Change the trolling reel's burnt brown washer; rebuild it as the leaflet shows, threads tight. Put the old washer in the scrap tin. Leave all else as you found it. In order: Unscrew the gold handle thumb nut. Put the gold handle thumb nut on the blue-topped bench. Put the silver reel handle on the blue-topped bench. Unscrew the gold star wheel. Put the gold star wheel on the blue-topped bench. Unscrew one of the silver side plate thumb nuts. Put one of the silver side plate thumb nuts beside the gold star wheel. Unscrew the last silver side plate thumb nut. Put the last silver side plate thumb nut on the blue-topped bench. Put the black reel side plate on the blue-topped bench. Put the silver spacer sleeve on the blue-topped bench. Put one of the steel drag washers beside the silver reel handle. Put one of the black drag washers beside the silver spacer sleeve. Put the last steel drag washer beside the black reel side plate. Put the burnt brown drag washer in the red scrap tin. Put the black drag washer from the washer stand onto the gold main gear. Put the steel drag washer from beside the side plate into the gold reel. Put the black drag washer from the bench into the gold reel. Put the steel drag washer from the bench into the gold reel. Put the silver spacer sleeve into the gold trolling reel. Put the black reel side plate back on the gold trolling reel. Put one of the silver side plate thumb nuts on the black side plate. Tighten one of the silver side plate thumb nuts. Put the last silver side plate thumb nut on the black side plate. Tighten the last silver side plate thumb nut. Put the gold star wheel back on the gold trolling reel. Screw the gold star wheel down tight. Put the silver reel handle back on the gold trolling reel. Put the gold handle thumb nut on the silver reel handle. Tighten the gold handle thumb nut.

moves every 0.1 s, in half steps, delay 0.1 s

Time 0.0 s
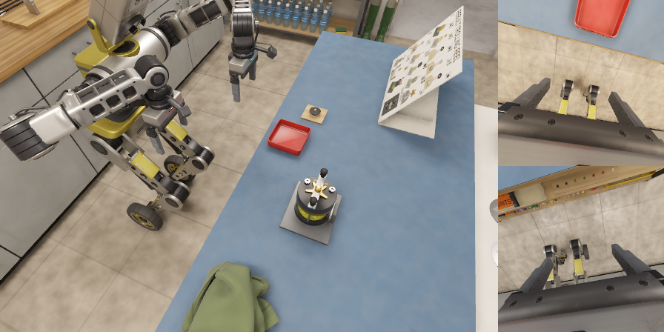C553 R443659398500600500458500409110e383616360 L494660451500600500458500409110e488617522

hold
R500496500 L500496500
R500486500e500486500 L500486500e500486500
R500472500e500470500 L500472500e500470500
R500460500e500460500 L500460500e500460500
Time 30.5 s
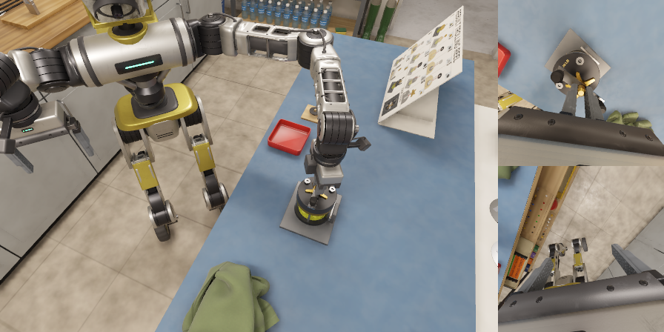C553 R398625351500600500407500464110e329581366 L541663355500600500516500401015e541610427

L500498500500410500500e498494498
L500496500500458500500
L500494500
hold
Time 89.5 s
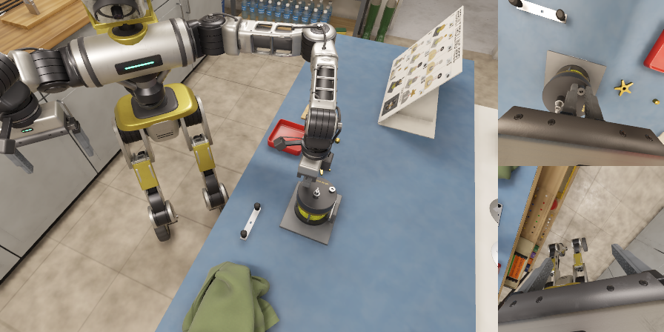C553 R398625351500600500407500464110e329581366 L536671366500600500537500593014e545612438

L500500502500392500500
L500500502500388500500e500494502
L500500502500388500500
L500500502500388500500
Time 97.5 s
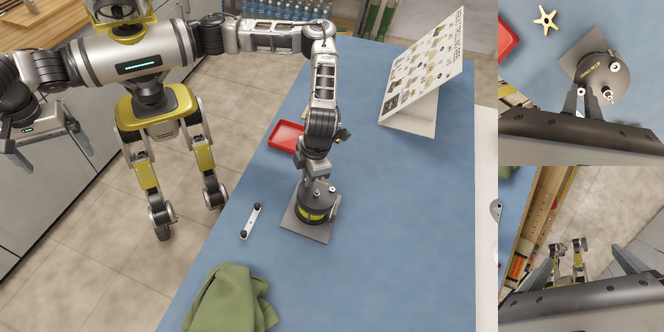C553 R398625351500600500407500464110e329581366 L536671366500600500534500406014e545610437

L500500500500390500500e500494502
L502500500500398500500
L500496500500436500500
L500494500500478500500
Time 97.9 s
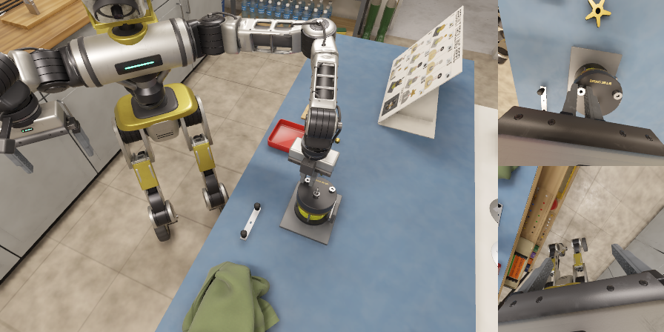C553 R398625351500600500407500464110e329581366 L536671366500600500590500456014e544609437

hold
hold
hold
L500484500
L500468500
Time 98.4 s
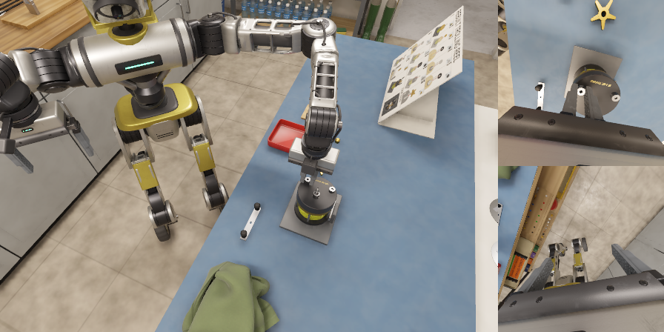C553 R398625351500600500407500464110e329581366 L536670366500600500592500460014e544609437

L500462500
L500460500
L502458504500506500500
L507460515500516500500
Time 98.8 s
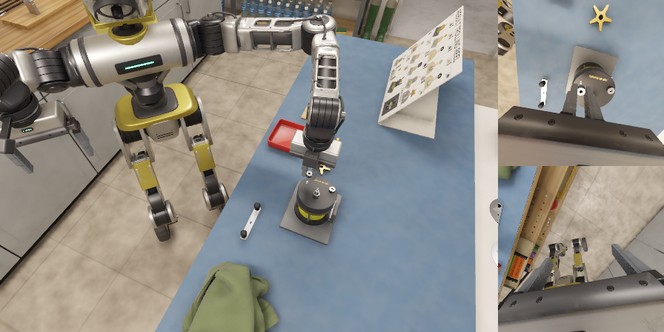C553 R398625351500600500407500464110e329581366 L536662366500600500592500460014e544607438

L522472544500532500500
L535486575502546500500
L544494590500550500500
L546498593500550500500
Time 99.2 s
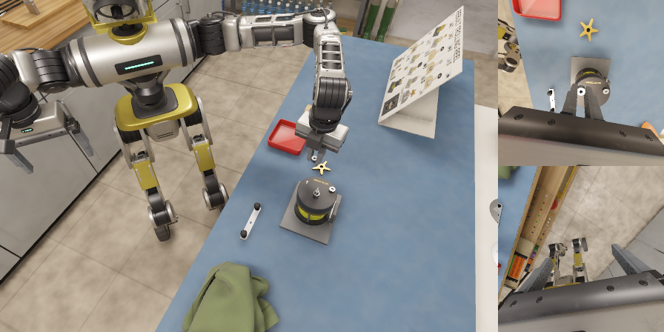C553 R398625351500600500407500464110e329581366 L541656375500600500580500440014e546607447

L546500594502550500500
L544502594502552500500
L544512592502556500500
L542524588500558500500
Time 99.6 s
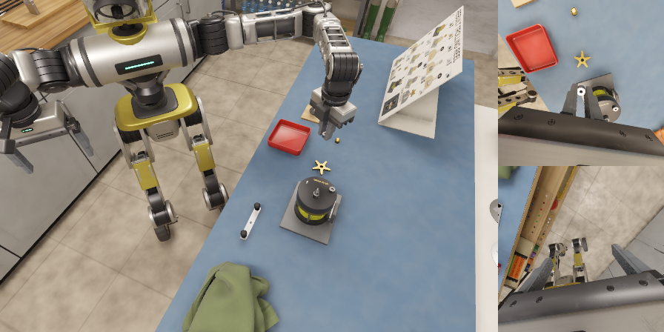C553 R398625351500600500407500464110e329581366 L551656396500600500551500414014e547612468

L537548578500564500500
L531572561502568498500
L519588538502564498500
L508598519500558500500
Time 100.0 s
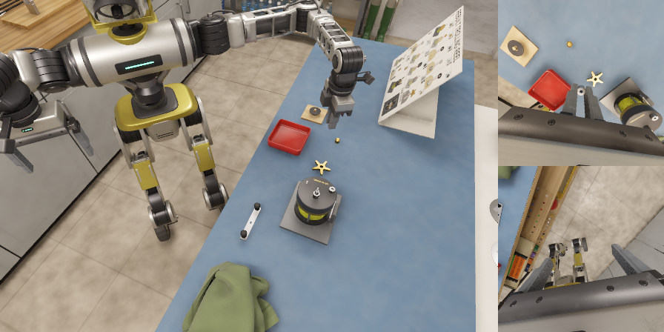C553 R398625351500600500407500464110e329581366 L559666413500600500505500400014e543617484

L503602506500554500500
L502600502500548500500
L502580500498540500500
L500558500498528500500
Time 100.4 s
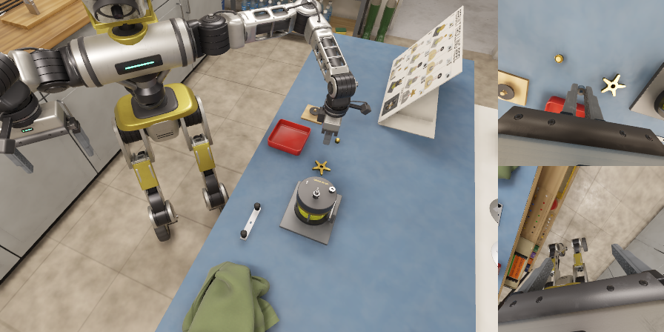C553 R398625351500600500407500464110e329581366 L560689416500600501464501407014e543617484

L500538500500514500500
L500522500
L500508498
hold
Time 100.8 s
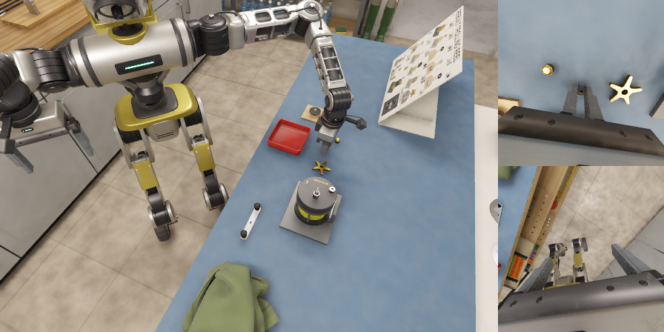C553 R398625351500600500407500464110e329581366 L561698416500600500452500412014e544618481

hold
L500500500500500500513
hold
hold
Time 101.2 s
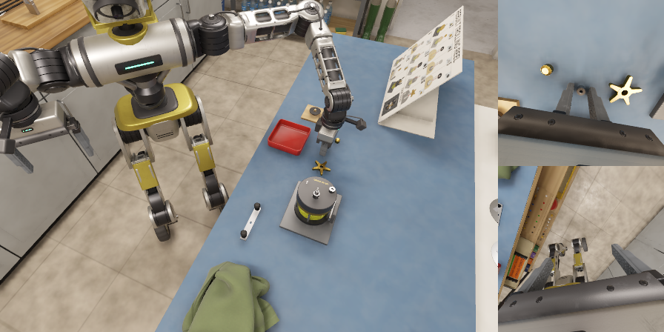C553 R398625351500600500407500464110e329581366 L561698416500600500452500412027e544618481

hold
L500498500500502500500
L500480500500506500500
L500458500500516500500
L500442500500538500500
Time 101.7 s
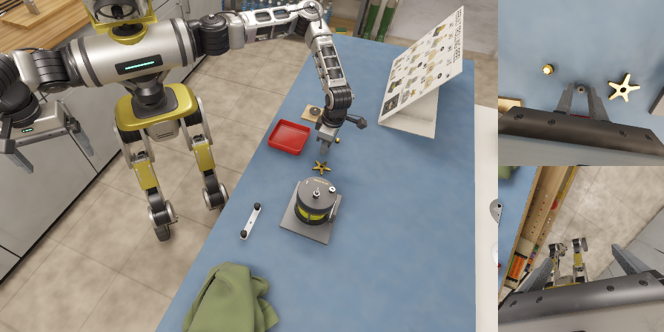C553 R398625351500600500407500464110e329581366 L561694416500600500447500415027e543618483

L500432500500560500500
L498428500500570500500
L498430498500572500500
L499434494500574500500
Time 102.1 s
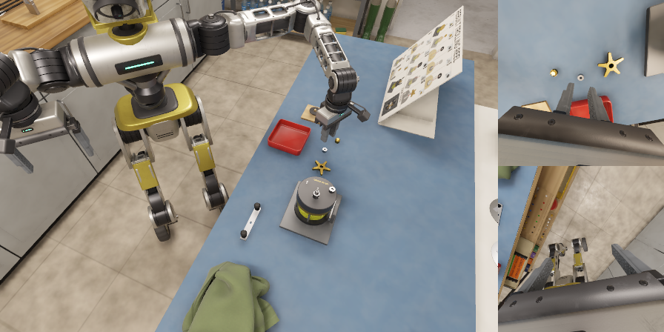C553 R398625351500600500407500464110e329581366 L560680416500600500416500446027e542617485

L499438490500574500500
L498446482502572500500
L496452476502572500500
L495460467500574500500
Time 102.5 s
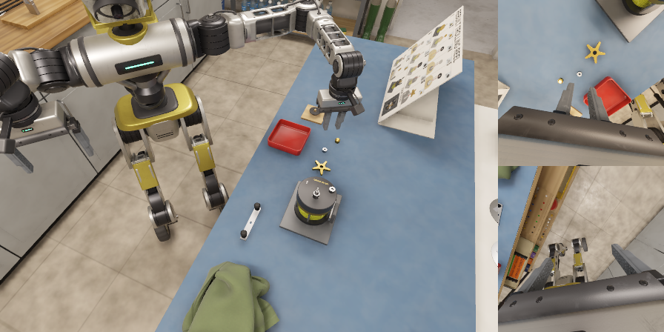C553 R398625351500600500407500464110e329581366 L560667413500600500400500499027e543616484

L495466461500572500500
L494474455500572500500
L493480449500574500500
L491488441500574500500e509486443
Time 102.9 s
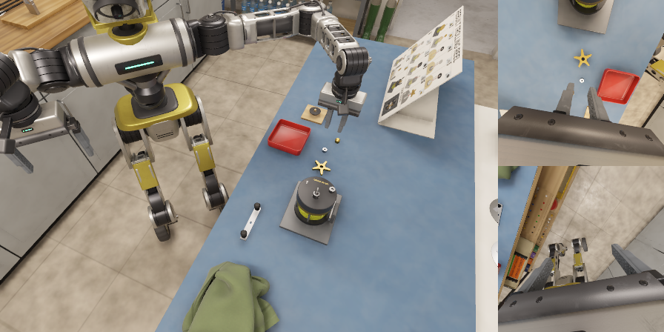C553 R398625351500600500407500464110e329581366 L559660404500600500415500553027e545615476

L490494435500572500500e508484438
L488496429500572498500e506488434
L489498427498572498500e502488432
L491500427498572500500
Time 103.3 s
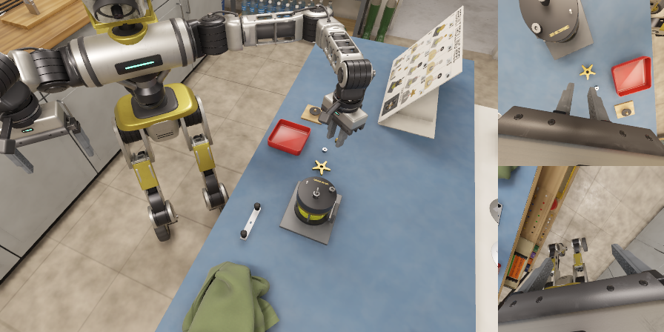C553 R398625351500600500407500464110e329581366 L556658389500600500457500590027e547612462

L490500429500574500500
L488500429500574500500
L488500429498572500500
L488500429498570500500
